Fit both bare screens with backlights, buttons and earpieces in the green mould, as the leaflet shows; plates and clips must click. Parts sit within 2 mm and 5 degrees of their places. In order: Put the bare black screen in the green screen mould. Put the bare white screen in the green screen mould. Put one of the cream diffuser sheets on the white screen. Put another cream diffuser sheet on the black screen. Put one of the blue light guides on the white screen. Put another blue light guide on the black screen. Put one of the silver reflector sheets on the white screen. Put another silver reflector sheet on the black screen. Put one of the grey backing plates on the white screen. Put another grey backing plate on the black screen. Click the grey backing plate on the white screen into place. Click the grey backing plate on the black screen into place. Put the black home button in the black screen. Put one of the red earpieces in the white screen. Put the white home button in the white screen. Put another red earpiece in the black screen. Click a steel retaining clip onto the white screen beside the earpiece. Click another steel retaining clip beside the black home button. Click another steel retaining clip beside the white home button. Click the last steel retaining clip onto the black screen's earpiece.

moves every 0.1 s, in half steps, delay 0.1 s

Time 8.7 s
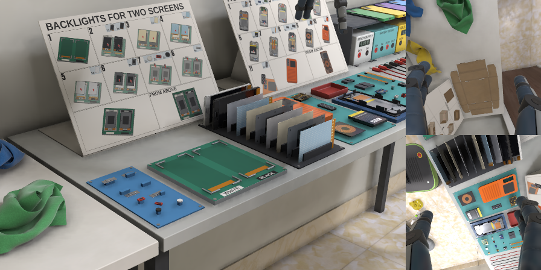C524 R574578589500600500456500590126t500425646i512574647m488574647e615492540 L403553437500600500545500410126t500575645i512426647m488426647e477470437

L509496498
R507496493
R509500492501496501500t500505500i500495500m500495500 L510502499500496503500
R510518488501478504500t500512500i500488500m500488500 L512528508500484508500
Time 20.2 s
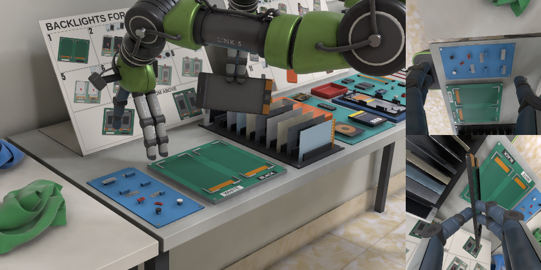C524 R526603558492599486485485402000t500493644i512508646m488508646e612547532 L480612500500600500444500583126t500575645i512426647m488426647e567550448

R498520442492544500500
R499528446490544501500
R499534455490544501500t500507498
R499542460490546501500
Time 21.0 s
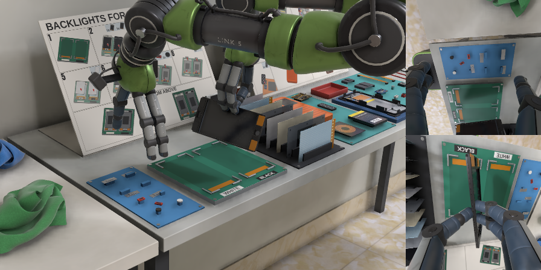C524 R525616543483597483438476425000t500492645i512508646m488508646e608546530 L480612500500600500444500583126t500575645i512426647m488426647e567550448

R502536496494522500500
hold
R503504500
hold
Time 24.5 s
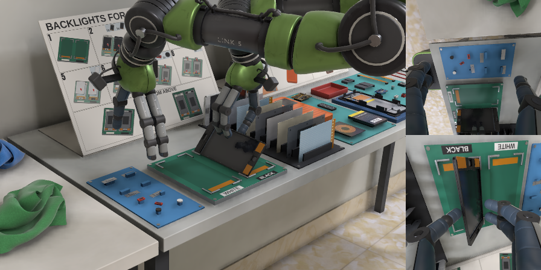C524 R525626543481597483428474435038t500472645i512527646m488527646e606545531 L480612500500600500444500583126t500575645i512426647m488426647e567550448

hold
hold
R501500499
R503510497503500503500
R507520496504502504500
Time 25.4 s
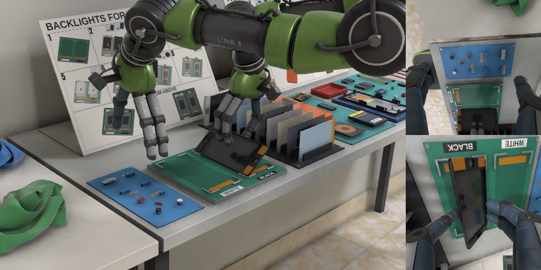C524 R527631544479597485428474435040t500471645i512528646m488528646e608546531 L480612500500600500444500583126t500575645i512426647m488426647e567550448

R514532512
R511530509
R510522507
R510512505
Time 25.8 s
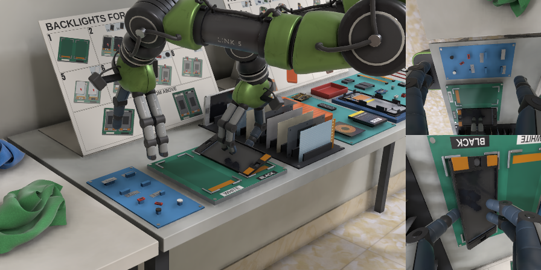C524 R529637545479597485428474435040t500471645i512528646m488528646e608546532 L480612500500600500444500583126t500575645i512426647m488426647e567550448

R510504507
R511496506500498500500
R510474507503488500500
R507450505506476500500t500503500i500496500m500496500
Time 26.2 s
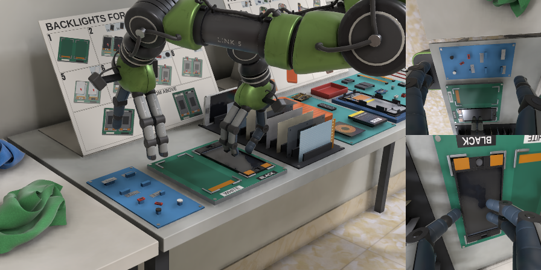C524 R530636547479597485429474434039t500472645i512528646m488528646e609546532 L480612500500600500444500583126t500575645i512426647m488426647e567550448

R505428506507464499500t500511500i500489500m500488500
R505420509507458499500t500511500i500489500
R504426516507454499500t500501500i500499500m500499500
R503436524510454499500t500504499i500496499m500497499
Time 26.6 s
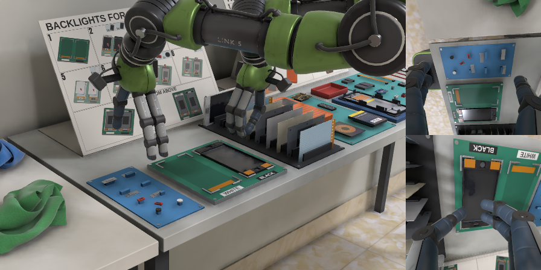C524 R531624548483597484446478419021t500481645i512519646m488518646e615548531 L480612500500600500444500583126t500575645i512426647m488426647e567550448

R501450534510454499500t500501500i500499500m500499500
R500462544510454499500t500505499i500496499m500496499
R496474555509454498500t500507498i500494499m500494499
R495484562509454498500t500509497i500493498m500492498
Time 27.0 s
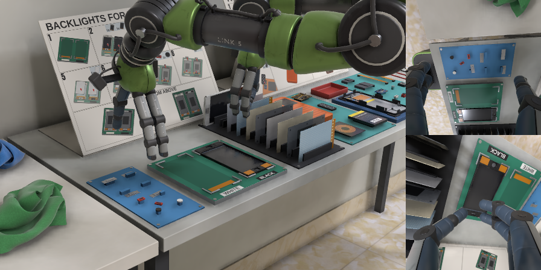C524 R531617555488598486470483406014t500485644i512516646m488515646e617548531 L480612500500600500444500583126t500575645i512426647m488426647e567550448

R494492568508454500500t500498501i500502501m500502501
R493498572508454500500t500500501i500500501m500500501
R494502573508454500500t500496502i500501501m500502501
R493504575510454499500t500501500i500499500m500498500
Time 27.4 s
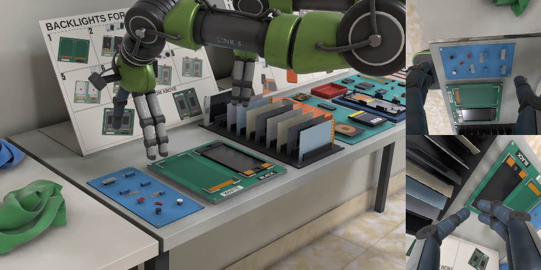C524 R529616567493599487497487401011t500486644i512514646m488514646e615548534 L480612500500600500444500583126t500575645i512426647m488426647e567550448

R494506576510454499500t500498501m500501500
R494504576511456500500i500500501
R494504576510456502500
R494504576508456500500
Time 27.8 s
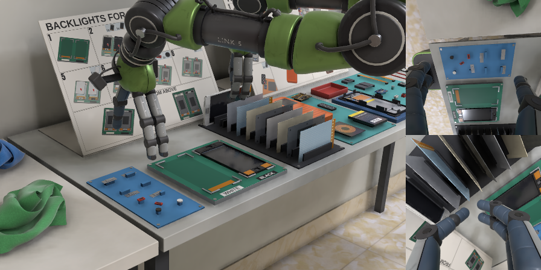C524 R528617580497600491524492403013t500485645i512515647m488515646e614547537 L480612500500600500444500583126t500575645i512426647m488426647e567550448

R494504576508454500500
R493504575510454499500
R493502575511454500500
R493504575510454499500
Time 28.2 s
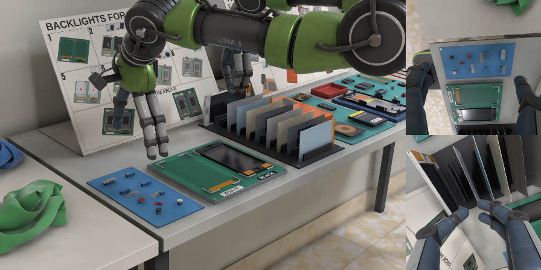C524 R526618593499600496549497413013t500484645i512514647m488515646e611546541 L480612500500600500444500583126t500575645i512426647m488426647e567550448

R496504569508458500500
R496502561507464502500
R498500540506476500500
hold
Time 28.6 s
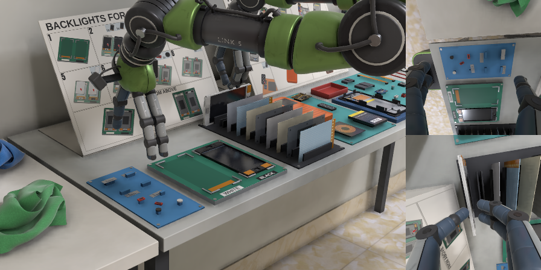C524 R525619604500600500567500426013t500484645i512514647m488515646e609544546 L480612500500600500444500583126t500575645i512426647m488426647e567550448

hold
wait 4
R503500497
hold
hold
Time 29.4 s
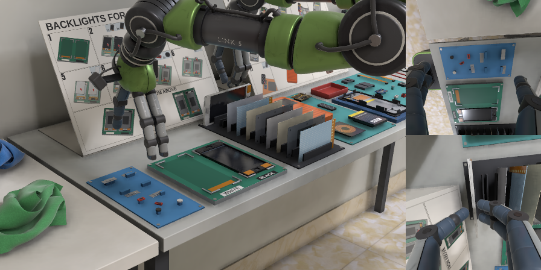C524 R525619605500600500568500427013t500484645i512514647m488515646e609544546 L480612500500600500444500583126t500575645i512426647m488426647e567550448

hold
R500512497499500501500
R499524496
R499530496
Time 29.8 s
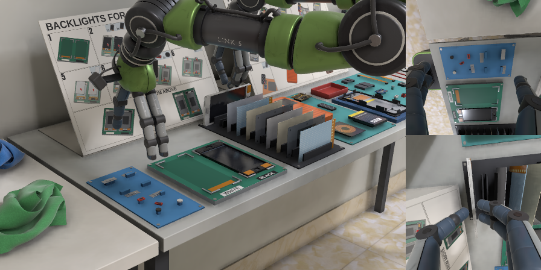C524 R525621604500600500568500427013t500484645i512514647m488515646e608544546 L480612500500600500444500583126t500575645i512426647m488426647e567550448

R500526497
R501516499
hold
hold
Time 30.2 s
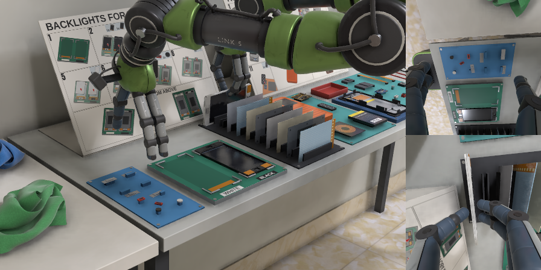C524 R525624604500600500568500427013t500484645i512514647m488515646e607543547 L480612500500600500444500583126t500575645i512426647m488426647e567550448

Rt500504500i500495499m500497500
Ri500494499m500496500
Rt500505500
Rt500505500i500496500m500496500
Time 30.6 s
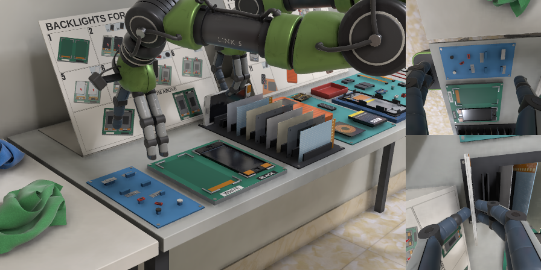C524 R525624604500600500568500427006t500488645i512510646m488512646e607544547 L480612500500600500444500583126t500575645i512426647m488426647e567550448

Rt500505500i500496500m500496500
Rt500499500i500501500m500496500
Rt500502499i500498499m500499500
Rt500507497i500495498m500497498
